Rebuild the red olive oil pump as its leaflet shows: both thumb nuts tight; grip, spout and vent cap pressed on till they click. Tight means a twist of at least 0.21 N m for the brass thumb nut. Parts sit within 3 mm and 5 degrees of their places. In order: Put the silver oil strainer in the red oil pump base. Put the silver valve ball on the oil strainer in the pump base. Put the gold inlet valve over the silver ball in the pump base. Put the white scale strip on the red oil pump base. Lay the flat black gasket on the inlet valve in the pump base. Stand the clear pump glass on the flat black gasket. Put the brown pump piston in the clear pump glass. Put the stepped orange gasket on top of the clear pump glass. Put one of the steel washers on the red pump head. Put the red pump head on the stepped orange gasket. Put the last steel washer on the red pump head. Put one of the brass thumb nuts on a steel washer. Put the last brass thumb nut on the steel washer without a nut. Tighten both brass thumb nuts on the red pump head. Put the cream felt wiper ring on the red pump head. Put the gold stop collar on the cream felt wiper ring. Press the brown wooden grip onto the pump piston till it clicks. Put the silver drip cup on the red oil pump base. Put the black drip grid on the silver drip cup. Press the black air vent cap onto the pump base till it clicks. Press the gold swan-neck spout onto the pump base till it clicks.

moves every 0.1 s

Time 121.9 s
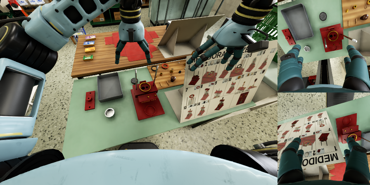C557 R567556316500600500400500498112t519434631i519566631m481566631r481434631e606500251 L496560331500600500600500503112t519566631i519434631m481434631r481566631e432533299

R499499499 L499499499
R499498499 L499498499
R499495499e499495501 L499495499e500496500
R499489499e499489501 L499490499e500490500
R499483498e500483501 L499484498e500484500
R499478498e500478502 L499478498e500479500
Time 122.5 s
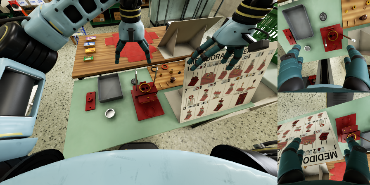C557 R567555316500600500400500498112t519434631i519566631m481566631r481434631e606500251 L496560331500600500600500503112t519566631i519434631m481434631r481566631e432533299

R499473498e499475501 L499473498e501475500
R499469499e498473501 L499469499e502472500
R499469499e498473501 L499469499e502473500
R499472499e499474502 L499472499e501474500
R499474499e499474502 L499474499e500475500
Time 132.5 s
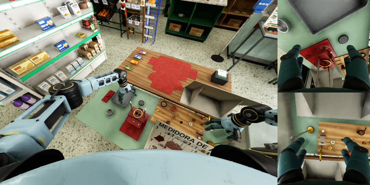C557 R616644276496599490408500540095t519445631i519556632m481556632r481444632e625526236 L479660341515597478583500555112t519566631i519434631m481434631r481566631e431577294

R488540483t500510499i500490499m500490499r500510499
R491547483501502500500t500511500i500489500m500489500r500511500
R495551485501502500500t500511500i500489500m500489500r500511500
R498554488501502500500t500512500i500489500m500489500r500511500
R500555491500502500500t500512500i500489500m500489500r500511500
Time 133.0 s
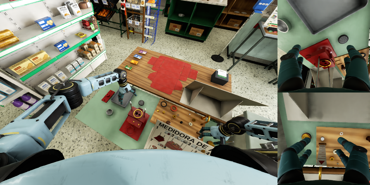C557 R614666270495599491409499542064t519461631i519541631m481541631r481459631e628542240 L479660341515597479583500555112t519566631i519434631m481434631r481566631e431577294

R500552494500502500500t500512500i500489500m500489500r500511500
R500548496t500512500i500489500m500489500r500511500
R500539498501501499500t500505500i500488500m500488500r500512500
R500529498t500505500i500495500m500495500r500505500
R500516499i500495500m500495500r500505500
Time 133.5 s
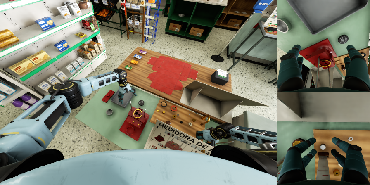C557 R614685268495599491410499544038t519474631i519528632m481528632r481472632e628561241 L479660341515597479583500555112t519566631i519434631m481434631r481566631e431577294

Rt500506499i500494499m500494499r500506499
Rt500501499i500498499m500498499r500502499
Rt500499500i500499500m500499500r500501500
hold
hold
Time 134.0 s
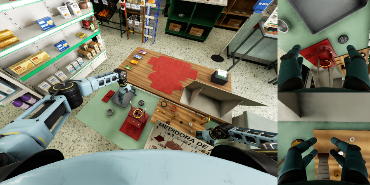C557 R614686268495599491410500544034t519475631i519525631m481525631r481475631e627563241 L479660341515597478583500555112t519566631i519434631m481434631r481566631e431577294

hold
hold
R494496499500504500500
R489493499500508500500
R484491502500513500500
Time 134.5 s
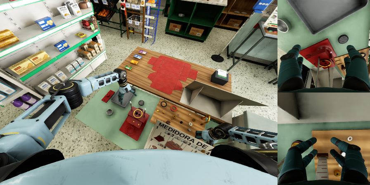C557 R612685268495599491413500549034t519475631i519525631m481525631r481475631e627562241 L479660341515597478583500555112t519566631i519434631m481434631r481566631e431577294

R482491506500516500500
R482493512500519500500
R483496516500520500500
R487502518500519500500
R490506518500517500500
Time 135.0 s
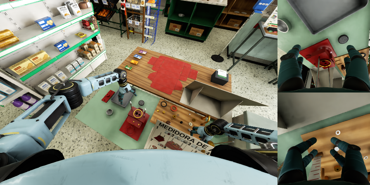C557 R606683275492599493431500572034t519475631i519525631m481525631r481475631e627563241 L479660341515597478583500555112t519566631i519434631m481434631r481566631e431577294

R495508515500514500500
R497507510501511500500
hold
R499501501
R499500500500501500500
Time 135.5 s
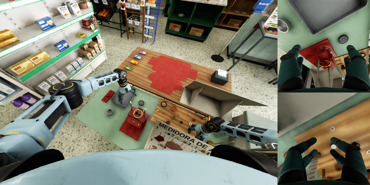C557 R605686278491599494440500580034t519475631i519525631m481525631r481475631e626567242 L479660341515597478583500555112t519566631i519434631m481434631r481566631e431577294

hold
hold
R499499499
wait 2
R493499505500496500500
R487499510500492500500
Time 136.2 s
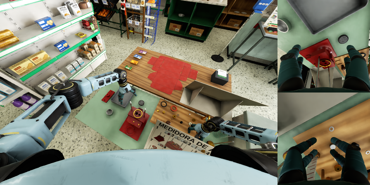C557 R603686280491599493438500579034t519475631i519525631m481525631r481475631e626568242 L479660341515597478583500555112t519566631i519434631m481434631r481566631e431577294

R484499514500490500500
R485499512500491500500
R489499508
R494499503501497500500
R498499500
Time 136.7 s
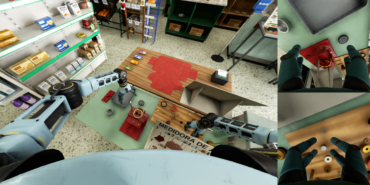C557 R599686284492599493431499572034t519475631i519525631m481525631r481475631e625572244 L479660341515597478583500555112t519566631i519434631m481434631r481566631e431577294

hold
hold
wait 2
R499506499
R499512499
R499516499
